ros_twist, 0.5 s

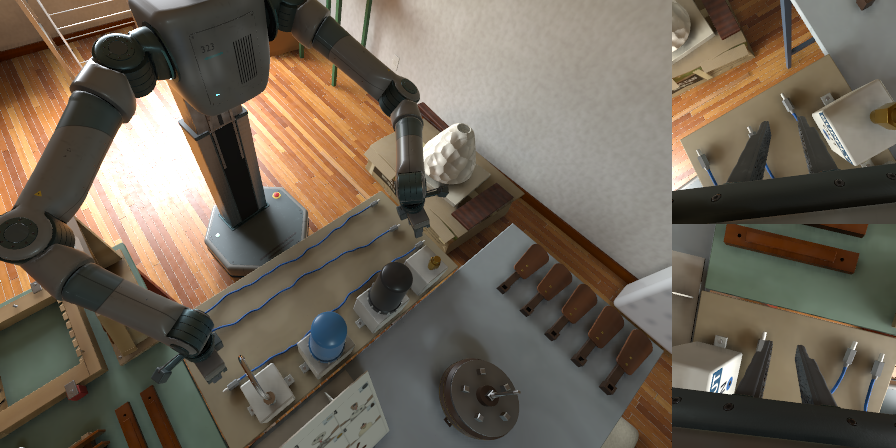R 642 -517 90, 7 -16 -98, -100 1 -8, 34. L 739 196 131, 16 30 -94, 88 -47 0, 40. Base. Camera 901 -400 1017, -33 40 -85, 70 72 6

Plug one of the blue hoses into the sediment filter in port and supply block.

right_twist: {linear: {x: 0.027, y: 0.029, z: -0.041}, angular: {x: 0.17, y: -0.03, z: -0.12}}
right_gripper: {position: 0.034}
left_twist: {linear: {x: 0.028, y: 0.035, z: -0.101}, angular: {x: -0.23, y: 0.08, z: 0.53}}
left_gripper: {position: 0.040}
cmd_vel: {linear: {x: 0.000, y: 0.000}, angular: {z: 0.000}}
